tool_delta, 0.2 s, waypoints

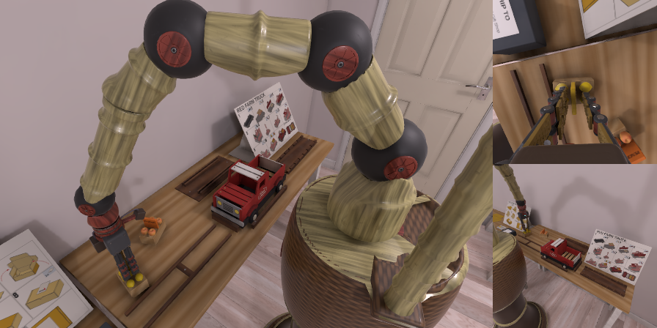R -336 714 443, 0 100 0, -72 0 69, 28. Base. Camera 799, 1 60 80, 100 -1 0

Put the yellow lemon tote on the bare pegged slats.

R500498500499500500500 B500501500
